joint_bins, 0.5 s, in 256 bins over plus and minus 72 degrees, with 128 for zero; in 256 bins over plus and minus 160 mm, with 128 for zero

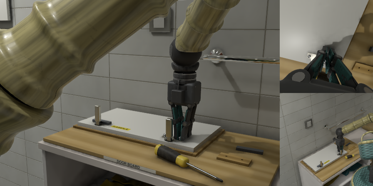R joints 151 44 19 115 -58 -59 41, 652 -357 54, 1 0 -100, -9 -100 0, 7. Torso joints 466. Camera -139 -635 344, 87 46 -21, 47 -88 0

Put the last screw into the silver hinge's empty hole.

128 128 128 128 128 128 128 49 128
